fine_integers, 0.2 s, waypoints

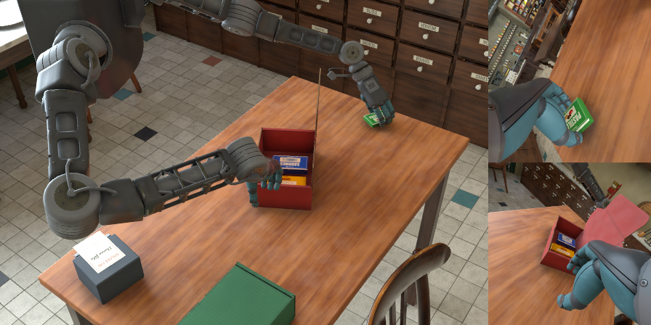R 434 -229 954, 0 0 -100, 24 97 0, 52, tips 15 14 124, 21 81 125, 4 80 125, -13 81 121. L 731 296 822, 29 18 -94, -52 85 0, 50, tips 16 -14 125, 21 -79 125, 4 -78 126, -13 -73 122. Base. Camera 597 -1230 1914, -15 75 -65, 99 16 -5
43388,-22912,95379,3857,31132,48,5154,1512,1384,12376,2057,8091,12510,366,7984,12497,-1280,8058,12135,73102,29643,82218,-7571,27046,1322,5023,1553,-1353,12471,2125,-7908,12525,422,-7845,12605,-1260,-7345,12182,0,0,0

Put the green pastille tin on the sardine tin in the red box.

43420,-22826,95398,3857,31131,55,5173,1524,1355,12379,2061,8074,12509,369,7994,12497,-1277,8075,12137,72738,29819,86719,-7554,27051,1388,3564,1453,-2853,12271,2135,-7277,12475,379,-6911,12452,-1260,-7303,12200,-8,2,-2
